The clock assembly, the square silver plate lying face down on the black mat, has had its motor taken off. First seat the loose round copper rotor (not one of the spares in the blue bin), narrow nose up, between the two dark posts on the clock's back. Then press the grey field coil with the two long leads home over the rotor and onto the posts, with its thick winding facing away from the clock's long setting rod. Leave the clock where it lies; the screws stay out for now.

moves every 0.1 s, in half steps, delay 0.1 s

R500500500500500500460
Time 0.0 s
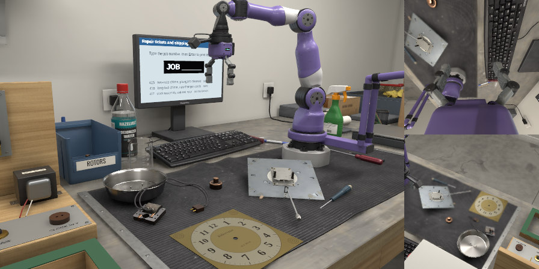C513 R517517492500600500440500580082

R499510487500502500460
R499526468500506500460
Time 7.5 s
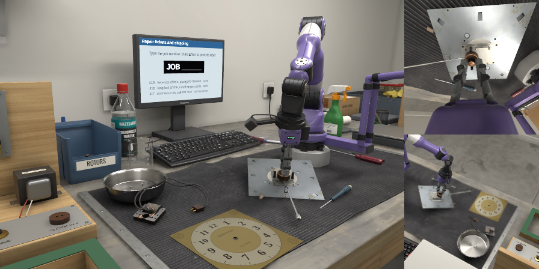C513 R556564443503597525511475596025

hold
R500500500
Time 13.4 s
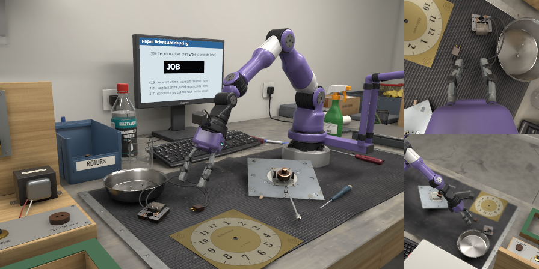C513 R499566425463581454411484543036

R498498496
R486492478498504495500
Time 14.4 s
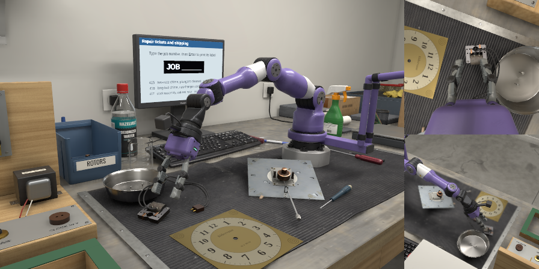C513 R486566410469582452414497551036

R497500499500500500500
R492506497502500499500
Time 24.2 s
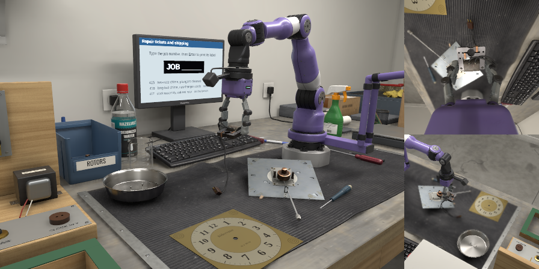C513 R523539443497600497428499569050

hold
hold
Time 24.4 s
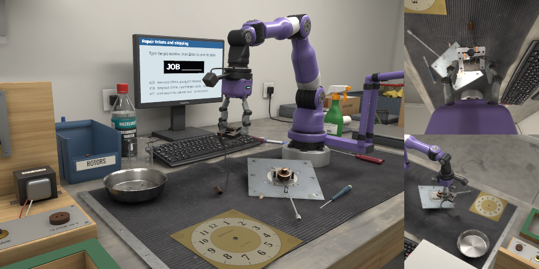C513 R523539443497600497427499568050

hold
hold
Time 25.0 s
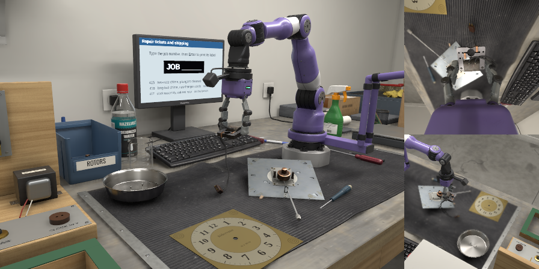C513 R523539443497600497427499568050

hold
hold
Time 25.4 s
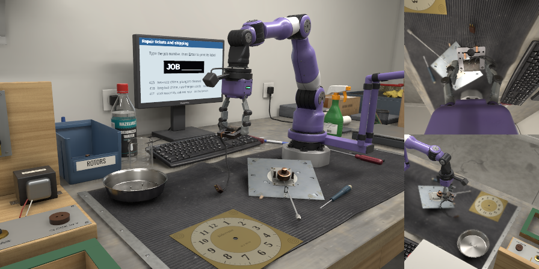C513 R523539443497600497427499568050

hold
hold
hold
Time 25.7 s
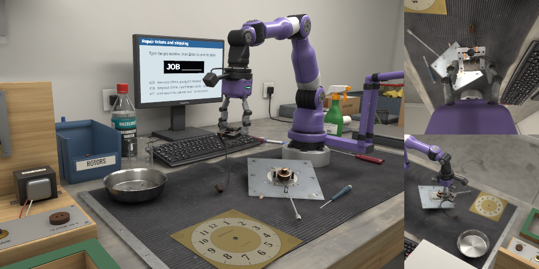C513 R523539443497600497427499568050

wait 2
R504500500500498500500
R527504501502488499500
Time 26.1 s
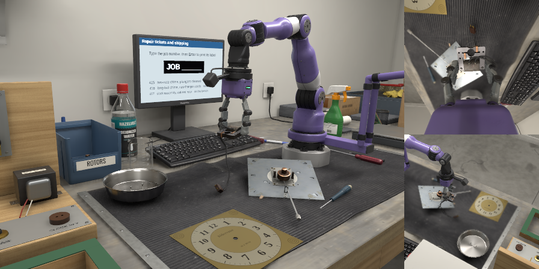C513 R523539443497600497427499568050

R552508503504474498500
R574510504504454498500
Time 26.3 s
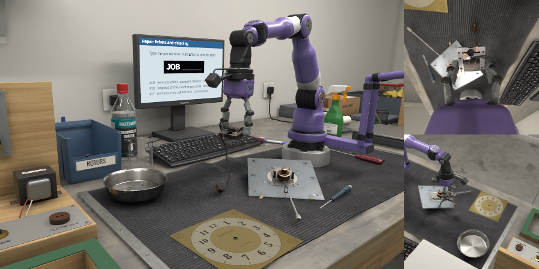C513 R526540443497600498424499565050

R590514505505438496500
R597520506506434495500
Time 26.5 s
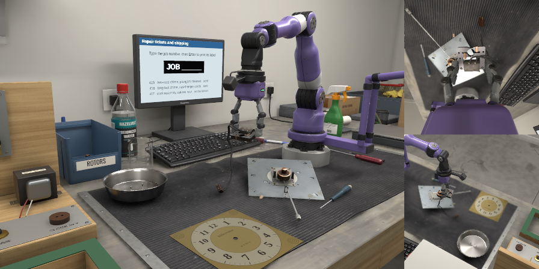C513 R534541444497600499415498552050

R595530510506438495500
R575548514505460496500
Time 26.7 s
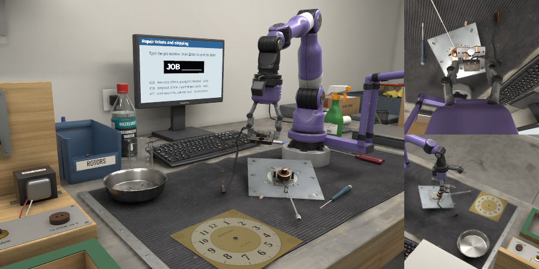C513 R544543444499600501404498529050

R549562517501484497500
R527556516
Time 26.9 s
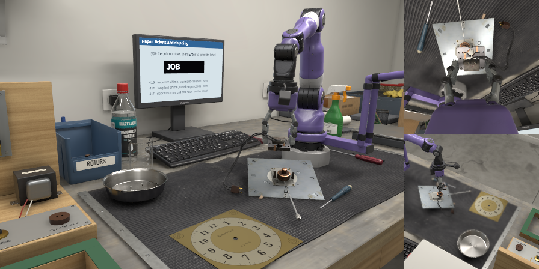C513 R553548446499600502401499513051

R509540511499500498500
R501520506
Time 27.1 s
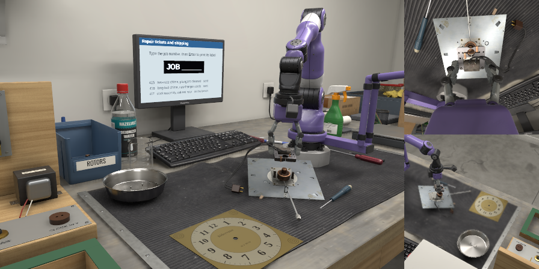C513 R556555448500600502401499511051

hold
hold
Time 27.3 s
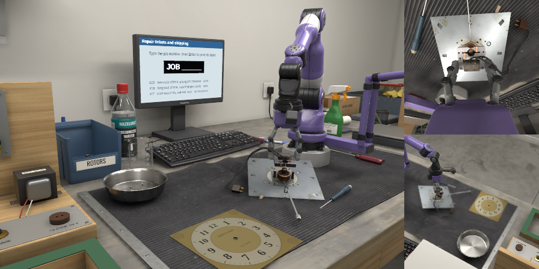C513 R556558448500600502401500511051

hold
R501506502
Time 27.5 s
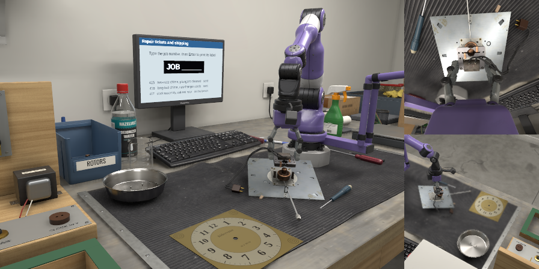C513 R556558448500600502401500511051

R501512502502498499500
R501512502
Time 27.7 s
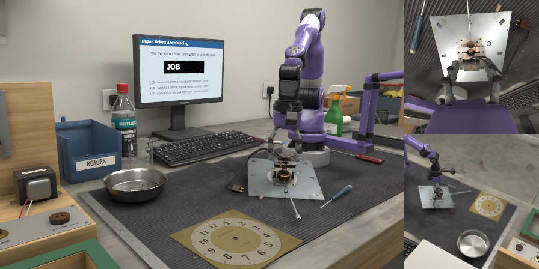C513 R556559449500600502401500511051

R500508500
R501506502
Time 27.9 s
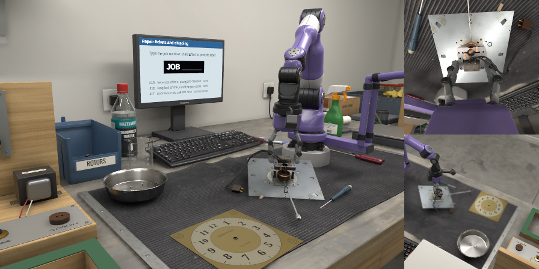C513 R556560449501600503401500510051

R501504502
hold
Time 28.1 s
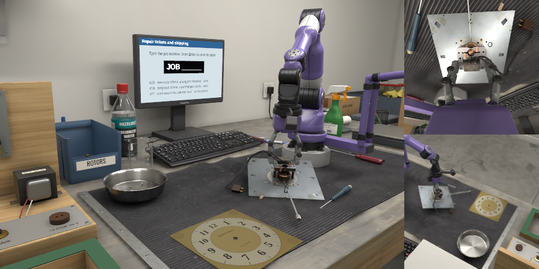C513 R556561449501600503401500510051

hold
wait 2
R500504500
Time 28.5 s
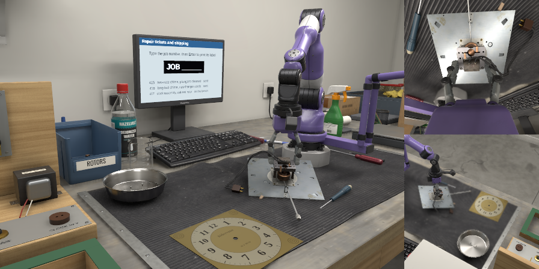C513 R556561449501600503401500510051

R499506503
R499508503
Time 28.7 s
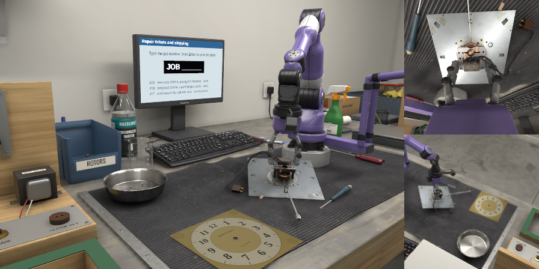C513 R556561449501600503401500510051

R501508502
R501506502
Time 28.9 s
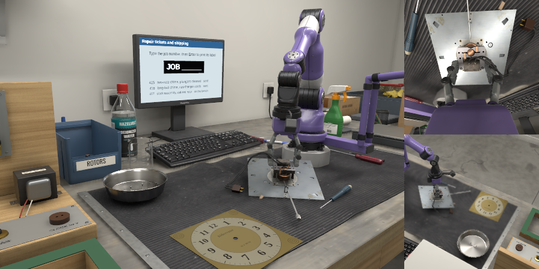C513 R556562449501600503401500510051

R501504502
hold
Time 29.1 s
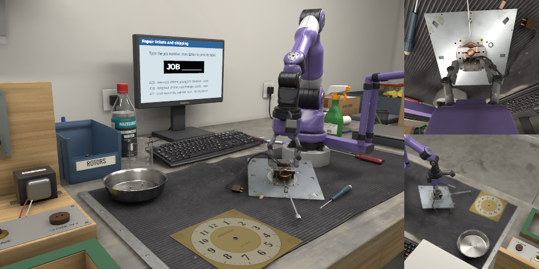C513 R556563449501600503401500510051

hold
R501504502500500500513
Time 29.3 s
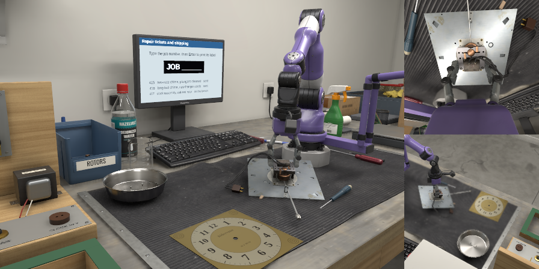C513 R556563449500600503401500510051

hold
R500502500
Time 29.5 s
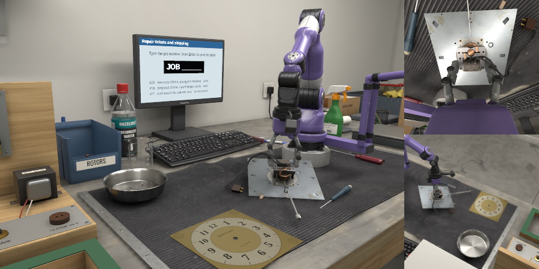C513 R556563449500600502401500510051

hold
hold
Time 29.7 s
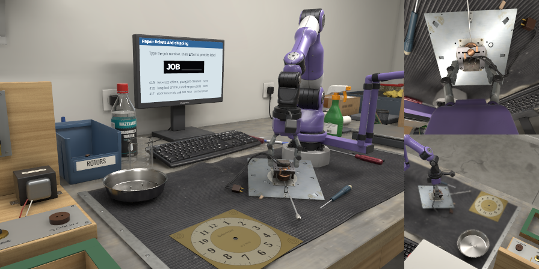C513 R556563449500600503401500510056

hold
hold
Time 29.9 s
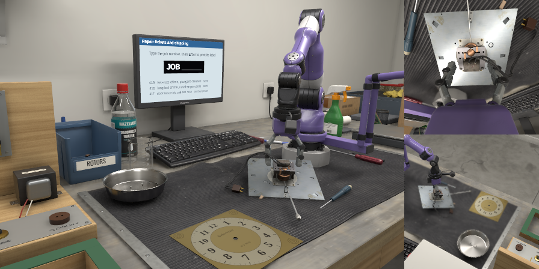C513 R556563450500600503401500510064

hold
R501474506
R501446513
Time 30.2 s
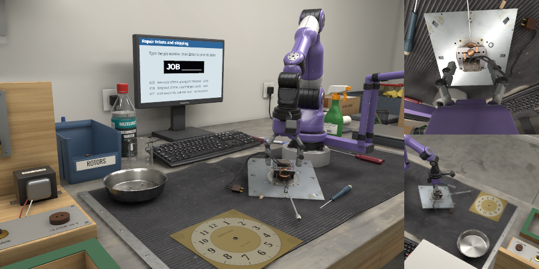C513 R556563449501600503401500510064

R501426517
R502416519500500500500
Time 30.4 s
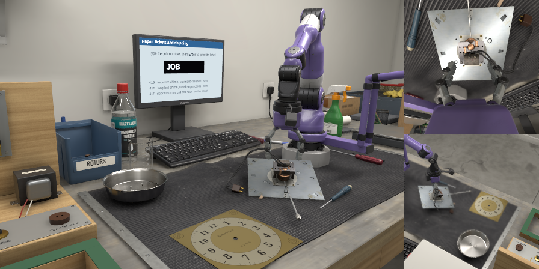C513 R557557451500600502401500510064

R503426516
R501446513500500500500
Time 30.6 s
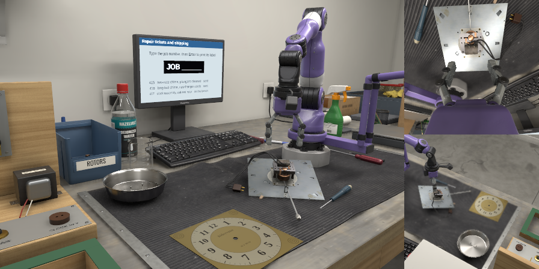C513 R557548453500600502401500510064

R501472506
hold
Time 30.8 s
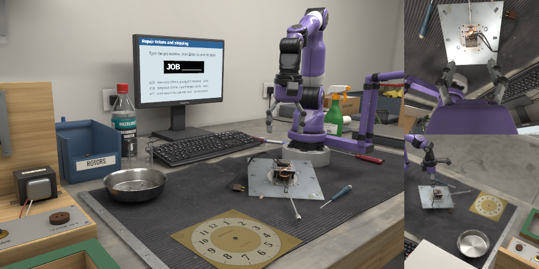C513 R557542454500600501401500510064

R500500500
hold
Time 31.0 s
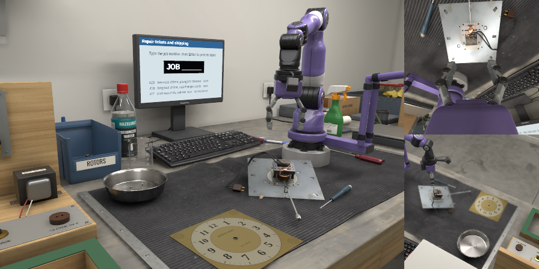C513 R557540454500600502401500510064

hold
hold
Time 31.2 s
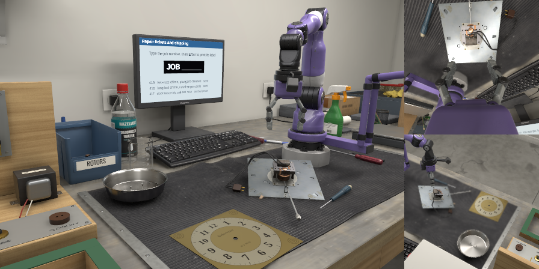C513 R557541454500600502401500510064

hold
hold
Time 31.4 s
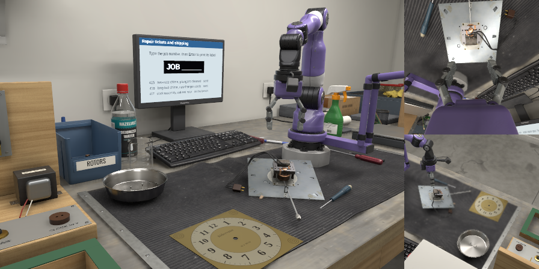C513 R557541454500600502401500510064

hold
hold
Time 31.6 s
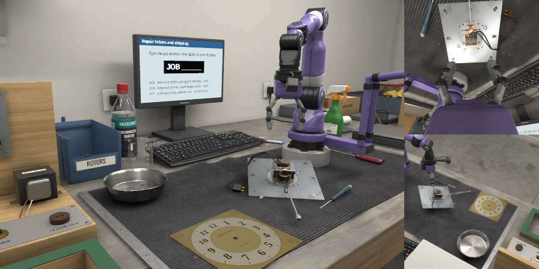C513 R557541454500600502401500510064

done
